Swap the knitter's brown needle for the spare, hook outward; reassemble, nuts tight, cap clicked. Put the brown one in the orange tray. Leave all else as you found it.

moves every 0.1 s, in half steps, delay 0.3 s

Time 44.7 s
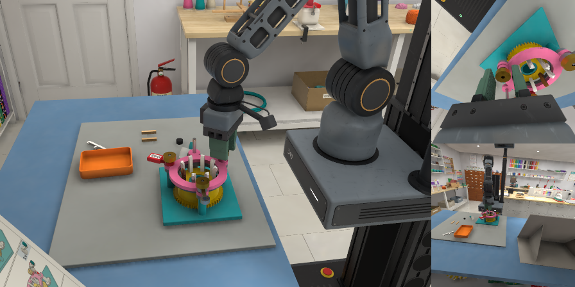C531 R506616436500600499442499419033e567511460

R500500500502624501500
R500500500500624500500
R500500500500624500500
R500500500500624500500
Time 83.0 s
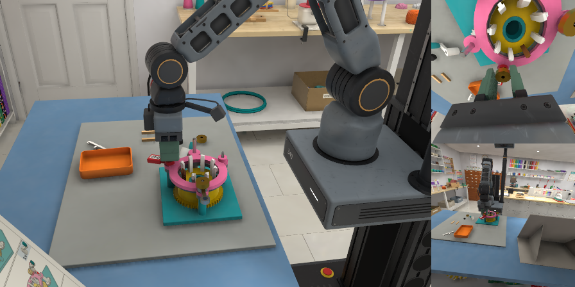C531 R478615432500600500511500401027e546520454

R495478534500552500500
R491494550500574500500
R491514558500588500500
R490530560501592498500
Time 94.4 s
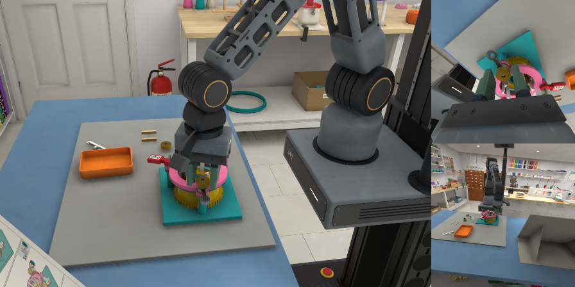C531 R497616409499600500409499541034e555517448

R500500500500624500500
R499500502500624500500
R500500500499626502500
R500500500499626502500
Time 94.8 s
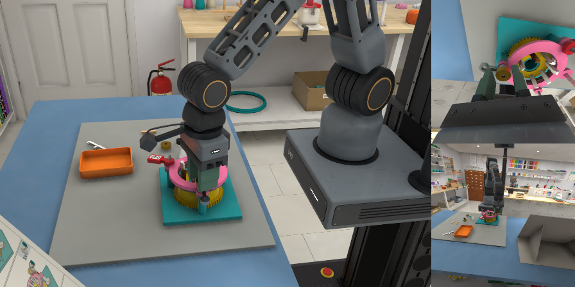C531 R497616409500600500464500593034e555517448

R500500500500624500500
R500500500500624500500
R500500500500624500500
R500500500500626500500
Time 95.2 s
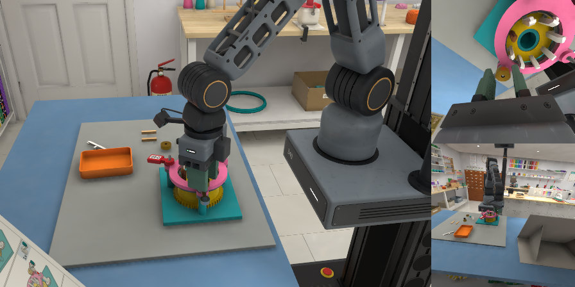C531 R497616409499600500551501586034e555517448

R500500500499626502500
R500500500501616503467
R500498500500574500500
hold
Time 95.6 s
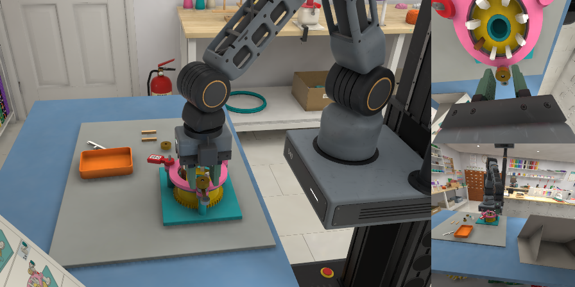C531 R497616410500600500600500502034e554517448

R500500500500504500500
hold
hold
R500500500500492500500
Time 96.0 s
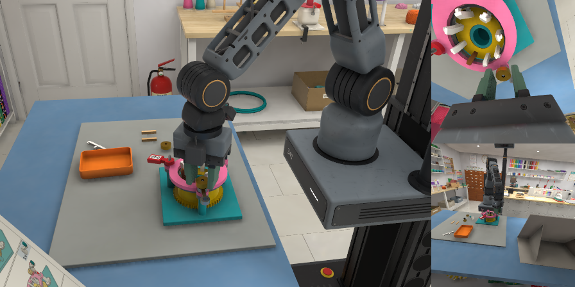C531 R497616409500600500595500469028e555517448

R500500500500450500500
R500500500500404500500
R500500500500380500500
R500500500500376500500
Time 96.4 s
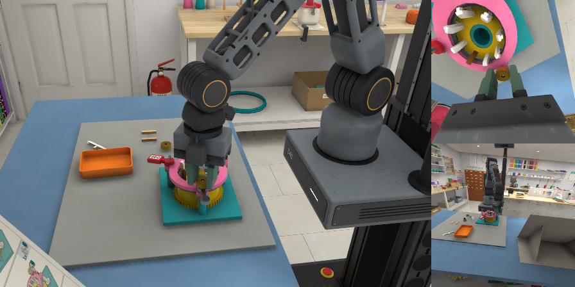C531 R497616409500600500598500483027e555517448

R500500500501376498500
R500500500501376498500
R500500500501376498500
R500500500501376498500
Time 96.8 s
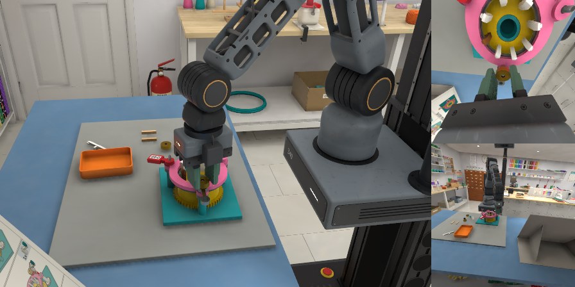C531 R497616409499600500583501556027e555517448

R500500500501374498500
R500500500501374498500
R500500500502376501500
R500500500500376500500
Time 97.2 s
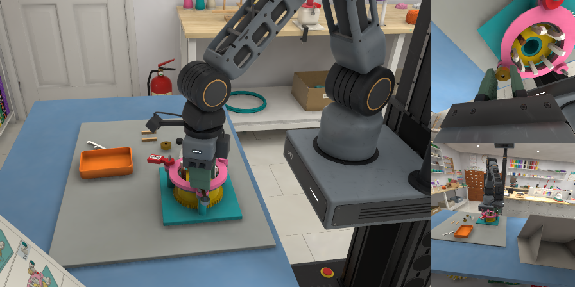C531 R497616409500600499497501600027e555517448

R500500500500376500500
R500500500500374500500
R500500500500374500500
R500500500500376500500
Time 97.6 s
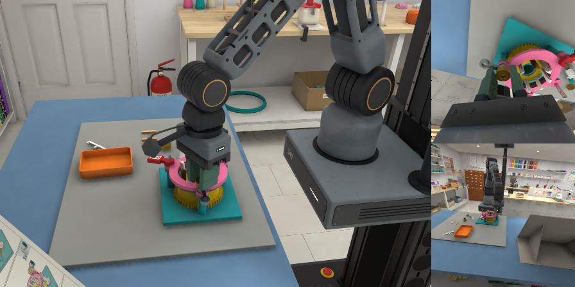C531 R497616409500600499420500560027e555517448

R500500500500376500500
R500500500500376500500
R500500500501376498500
R500500500501374498500
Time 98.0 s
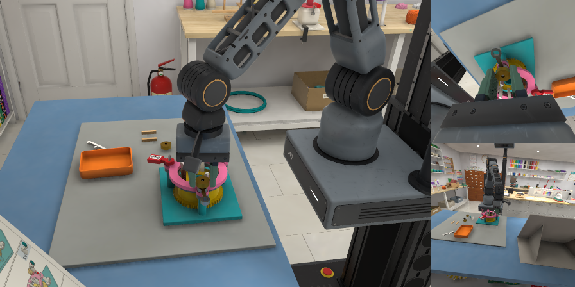C531 R497616409499600499403499474027e555517448

R500500500500374500500
R500500500500376500500
R500500500502376501500
R500500500500384500510
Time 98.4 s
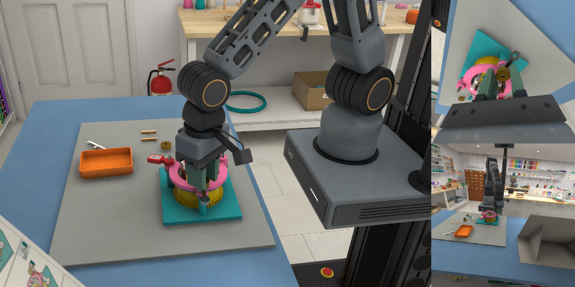C531 R497616409500600499450499413027e555517448

R500500500501424498507
hold
hold
hold
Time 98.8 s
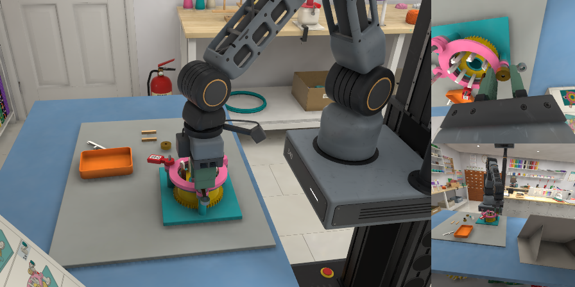C531 R497616409499600499531499405028e555517448

R500500500499500502500
hold
hold
hold
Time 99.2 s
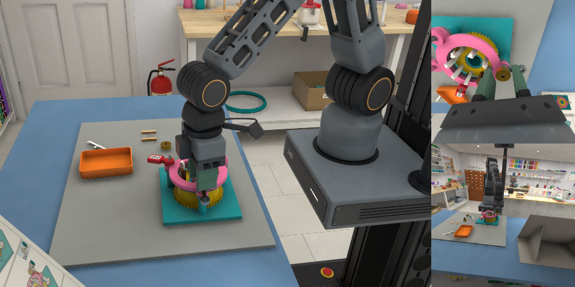C531 R497616409500600500536500407034e555517448

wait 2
R500500500500550500500
R500500500500600500500
R500500500500622500500
R500500500500624500500
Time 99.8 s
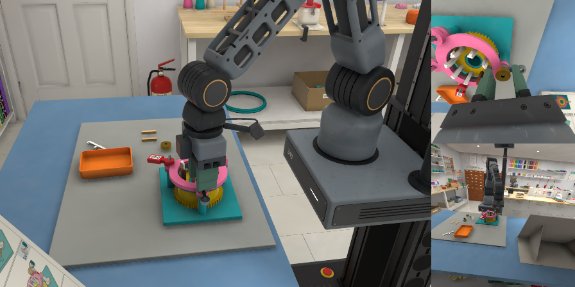C531 R497616409499600499524500403034e555517448

R500500500500624500500
R500500500500624500500
R499500502500626500500
R499500502500624500500
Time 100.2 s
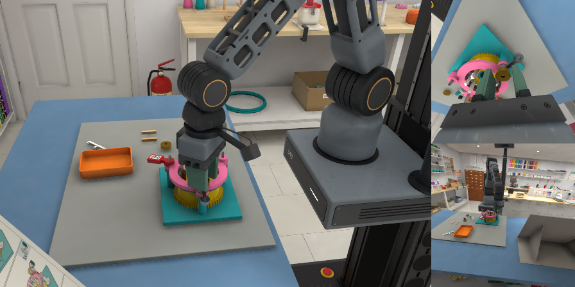C531 R497616409499600500449499414034e555517448

R500500500502624501500
R500500500502624501500
R500500500500624500500
R500500500499626502500
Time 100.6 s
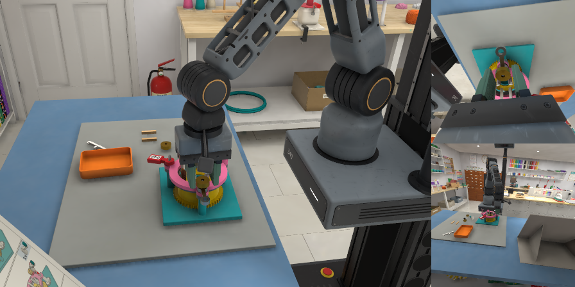C531 R497616410500600500400500497034e555517448

R500500500499624502500
R500500500500624500500
R500500500500624500500
R500500500500626500500
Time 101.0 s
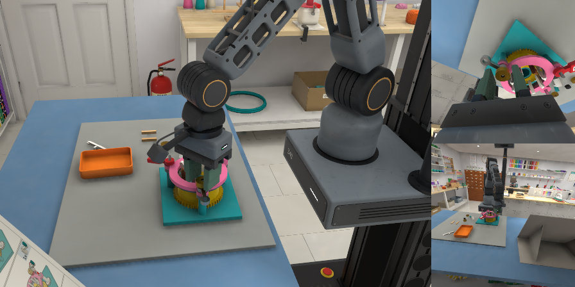C531 R497616409499600500428499569034e555517448

R500500500499626502500
R500500500499624502500
R500500500500624500500
R500500500500624500500
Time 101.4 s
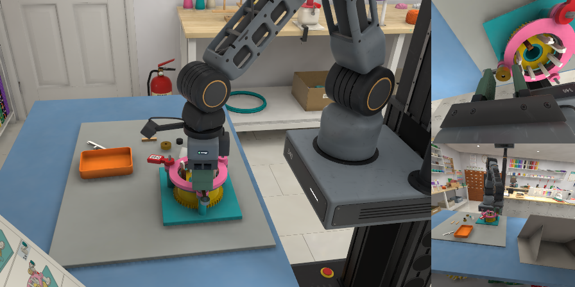C531 R497616409499600500520500598034e555517448

R500500500500624500500
R500500500499616502466
R500500500499576502500
hold
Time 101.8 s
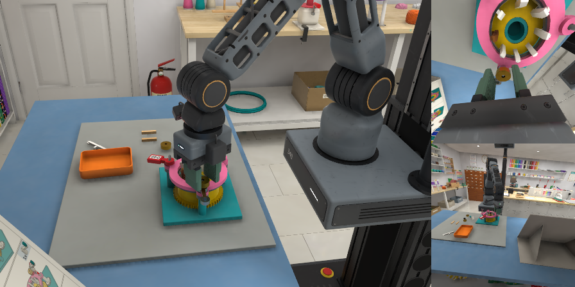C531 R497616409500600500589500546034e554517448

R500500500500504500500
hold
hold
R500500500500492500500
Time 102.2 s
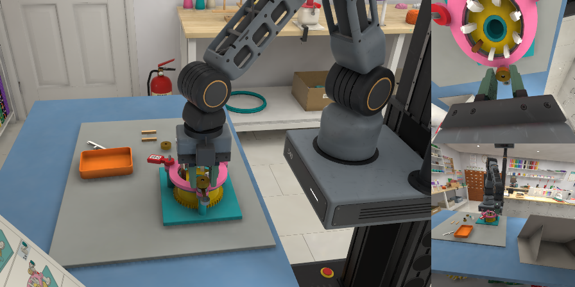C531 R497616409499600500599501514027e555517448

R500500500501450498500
R500500500501404498500
R500500500501380498500
R500500500501376498500
R500500500501376498500
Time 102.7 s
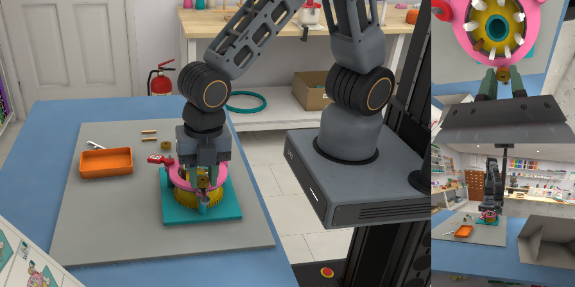C531 R497616409499600500593501537026e555517448

R500500500501376498500
R500500500500376500500
R500500500500374500500
R500500500500374500500
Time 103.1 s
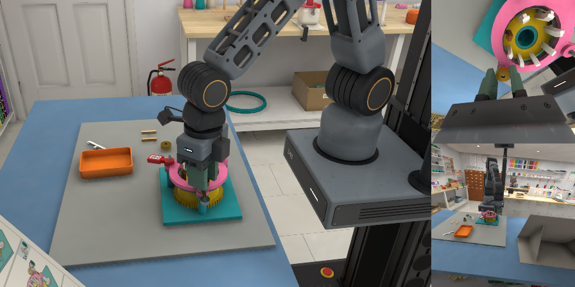C531 R497616409500600499530501595026e555517448

R500500500502376501500
R500500500502376501500
R500500500501376498500
R500500500501376498500
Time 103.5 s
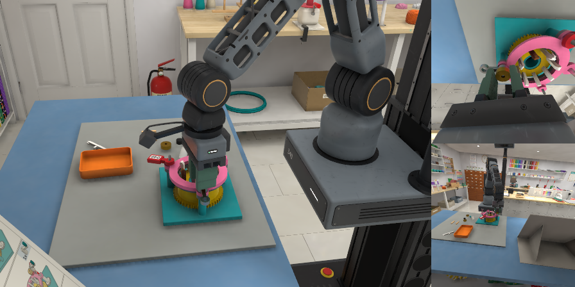C531 R497616409499600499453500589026e555517448

R500500500500376500500
R500500500500374500500
R500500500501374498500
R500500500501376498500
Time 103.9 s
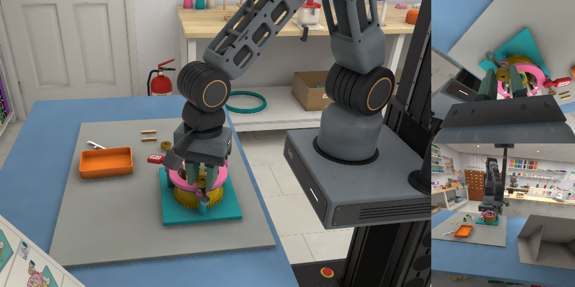C531 R497616409499600500400499508026e555517448

R500500500501376498500
R500500500501376498500
R500500500501376498500
R500500500500376500500
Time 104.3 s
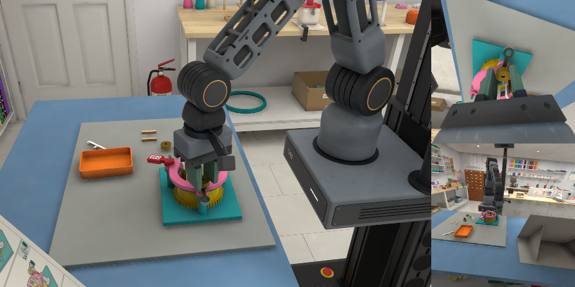C531 R497616409499600500424499435026e555517448

R500500500500384500510
R500500500500424500507
hold
R500500500500496500500
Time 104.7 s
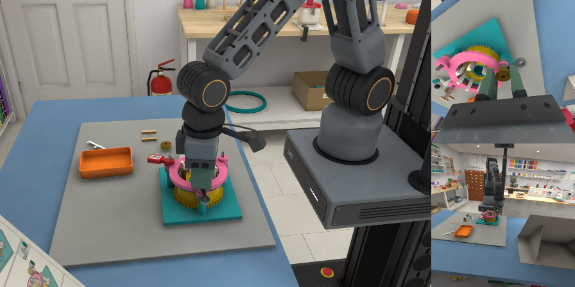C531 R497616409500600500503500400026e555517448

hold
hold
R500500500500508500500
R500500500500550500500
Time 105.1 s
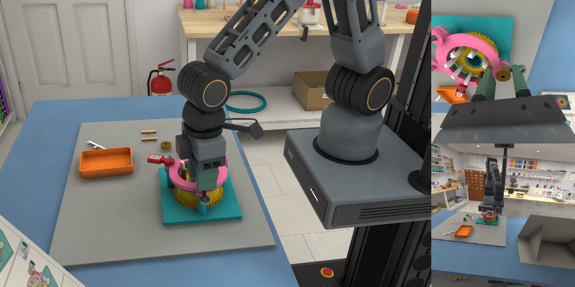C531 R497616409500600500536500407033e555517448

R500500500500596500500
R500500500500618500500
R500500500500624500500
R500500500501624503500
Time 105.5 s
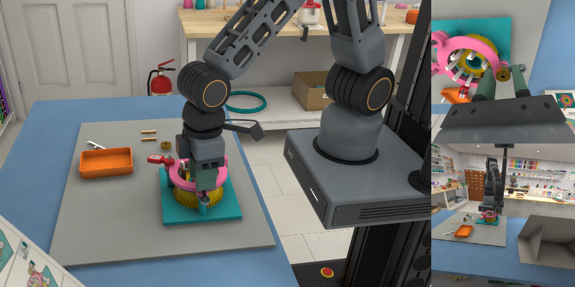C531 R497616409500600500523500403033e555517448

R500500500501624503500
R500500500500624500500
R499500502500624500500
R499500502500624500500
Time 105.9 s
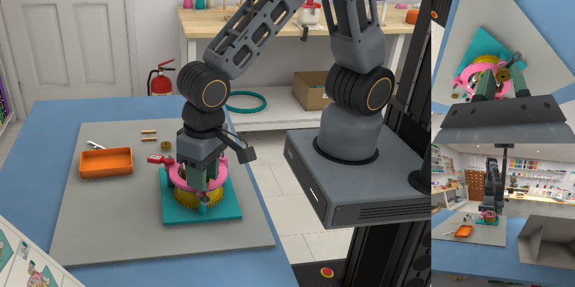C531 R497616409499600500431499427033e555517448

R502500501499624502500
R500500500499624502500
R500500500500624500500
R500500500500626500500
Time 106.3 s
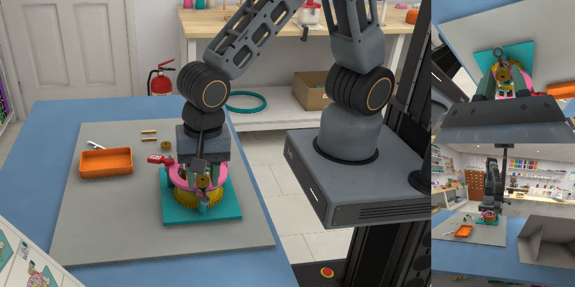C531 R497616410500600500400500508033e555517448

R500500500500626500500
R500500500500624500500
R500500500500624500500
R500500500499624502500
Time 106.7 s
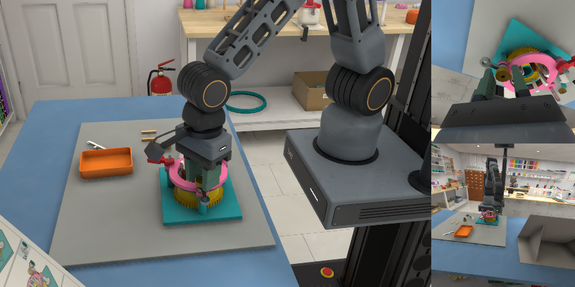C531 R497616410499600500445500583033e555517448

R500500500499624502500
R500500500500624500500
R500500500500624500500
R500500500500626500500
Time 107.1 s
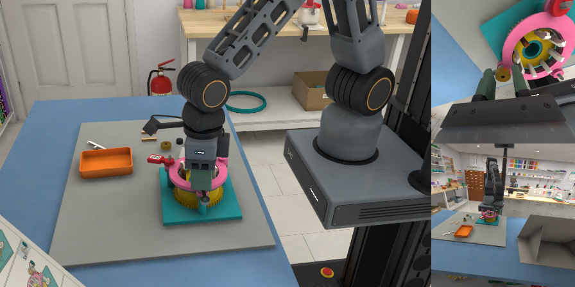C531 R497616410499600500531500595033e555517448

R500500500499616502467
R500500500500576500500
hold
hold
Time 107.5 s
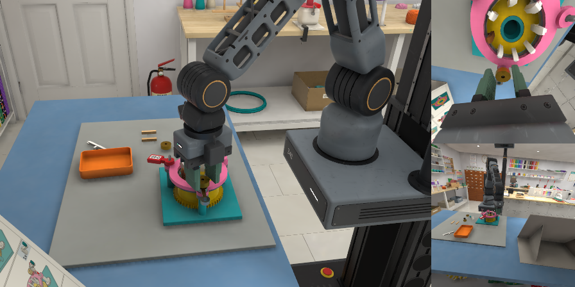C531 R497616409500600500593500536033e554517448

hold
hold
hold
hold
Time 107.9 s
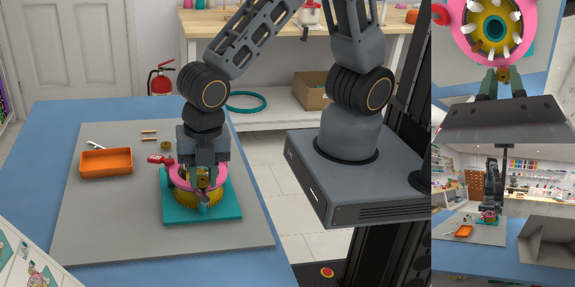C531 R497616409500600500599500514025e554517448

R500500500500450500500
R500500500500400500500
R500500500500378500500
R500500500500376500500
R500500500500376500500
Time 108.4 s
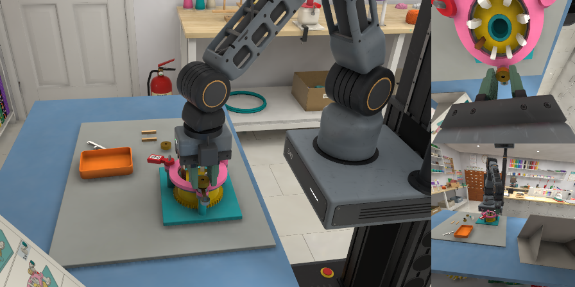C531 R497616409500600500593500536025e554517448

R500500500501376498500
R500500500501376498500
R500500500500376500500
R500500500500374500500
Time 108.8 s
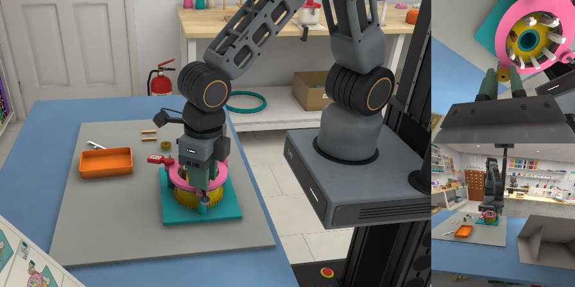C531 R497616409499600500519500598025e555517448

R500500500501374498500
R500500500501376498500
R500500500501376498500
R500500500501374498500
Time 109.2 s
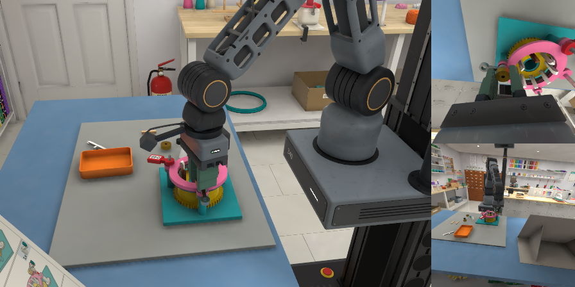C531 R497616409499600500435500576025e555517448

R500500500501374498500
R500500500500376500500
R500500500501376498500
R500500500501376498500
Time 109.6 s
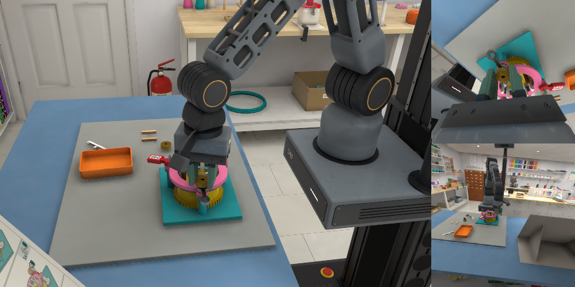C531 R497616409499600500400499507025e555517448

R500500500501376498500
R500500500501376498500
R500500500501374498500
R500500500501374498500
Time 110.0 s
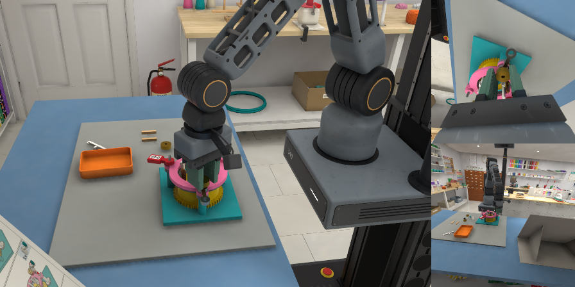C531 R497616409499600500432499427025e555517448

R500500500501384498510
R500500500500426500508
R500500500500470500500
hold
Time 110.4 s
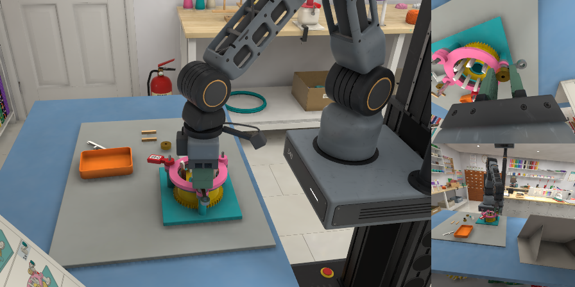C531 R497616409499600500515500401025e555517448

hold
hold
R500500500500510500500
R500500500500550500500
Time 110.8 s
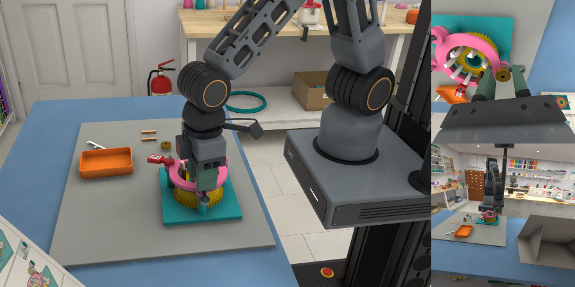C531 R497616409499600500537500407033e555517448

R500500500500596500500
R500500500500620500500
R500500500500624500500
R500500500500624500500
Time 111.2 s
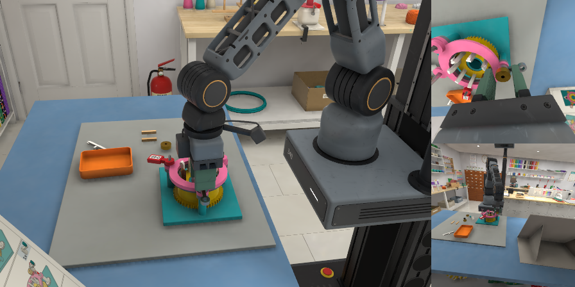C531 R497616409499600500514500401033e555517448

R500500500502624501500
R500500500502624501500
R500500500499624502500
R499500502499626502500
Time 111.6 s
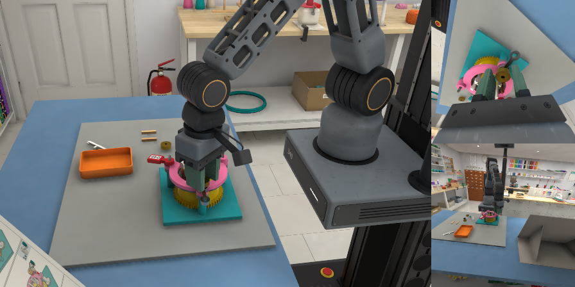C531 R497616409500600500431500427033e554517448

R501500503500626500500
R500500500500624500500
R500500500500624500500
R500500500500624500500
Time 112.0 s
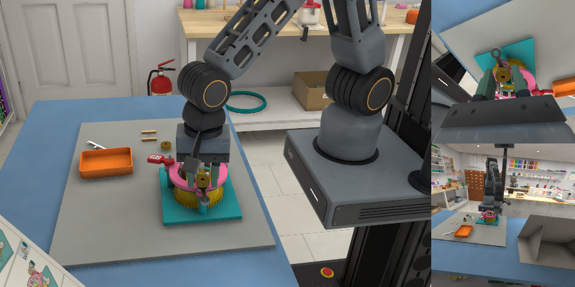C531 R497616410499600500400499509033e555517448

R500500500500624500500
R500500500499624502500
R500500500499624502500
R500500500500624500500
